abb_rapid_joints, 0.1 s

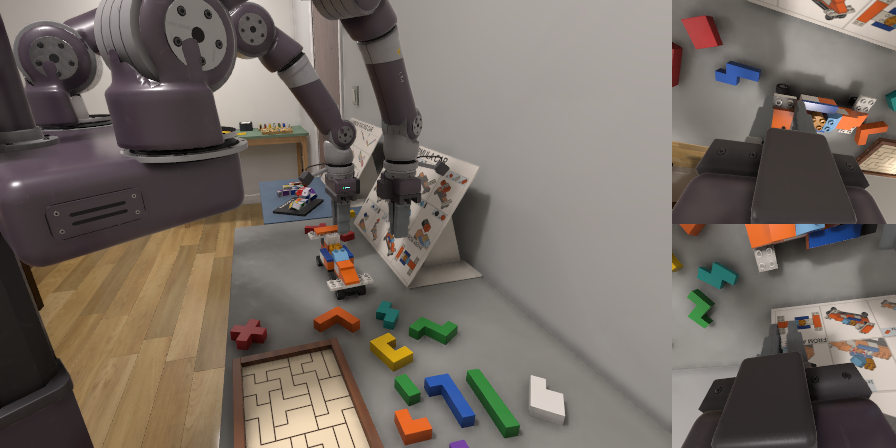R joints -2 50 33 67 0 30 -148, 508 -178 133, -1 0 -100, 51 86 -1, 13. L joints -24 67 16 62 0 35 -6, 510 -9 105, 0 0 -100, -51 -86 0, 31. Torso joints 844. Base. Camera -134 -589 447, 68 63 -37, 67 -74 -3
T_ROB_R: MoveAbsJ [-1.5,50.0,32.9,67.2,-0.5,30.4,-147.7], vmax, fine, tool0;
T_ROB_R: g_MoveTo 12.7;
T_ROB_L: MoveAbsJ [-23.8,67.3,16.2,61.7,-0.1,35.0,-6.4], vmax, fine, tool0;
T_ROB_L: g_MoveTo 30.7;
Set_torso [843.6];
Set_base [0.0,0.0,0.0];

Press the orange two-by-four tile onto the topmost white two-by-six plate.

T_ROB_R: MoveAbsJ [-1.5,50.0,32.8,67.1,-0.5,30.5,-147.7], vmax, fine, tool0;
T_ROB_L: MoveAbsJ [-23.8,67.6,16.5,61.7,0.0,34.1,-6.6], vmax, fine, tool0;
T_ROB_L: g_MoveTo 0.1;
